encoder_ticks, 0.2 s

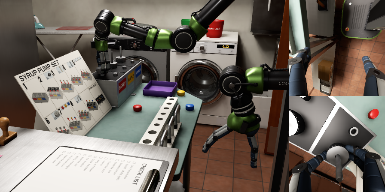R joints -4 35 72 -32 -84 -128, 708 -236 962, -1 1 -100, -62 78 1, 42, tips 0 -30 144, 12 29 146, -12 31 146. L joints -4 -53 138 1 -110 2, 130 219 846, 25 0 -97, -97 3 -25, 126, tips 0 75 145, 12 -74 147, -12 -74 147. Torso joints 661. Base. Camera 181 1076 1340, 23 -91 -34, -97 -24 -1
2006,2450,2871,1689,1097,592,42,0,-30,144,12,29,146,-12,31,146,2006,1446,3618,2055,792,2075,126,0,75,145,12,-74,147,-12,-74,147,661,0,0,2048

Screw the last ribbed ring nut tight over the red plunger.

1992,2527,2734,1588,919,933,28,0,-5,136,12,8,140,-12,9,140,2006,1446,3618,2055,792,2075,126,0,75,145,12,-74,147,-12,-74,147,661,0,0,2048
